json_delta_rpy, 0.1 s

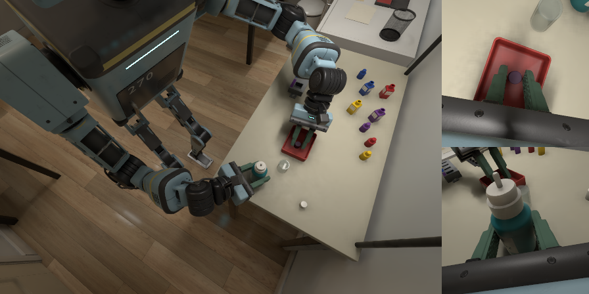R 521 5 841, 33 88 -34, 93 -36 0, 45. L 557 172 827, 14 -47 -87, -95 -31 1, 24. Base. Camera 596 -216 1442, -33 31 -89, 76 65 -6

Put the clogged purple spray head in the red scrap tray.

{"right": {"grip": 0.31}, "left": {"grip": 0.26}}
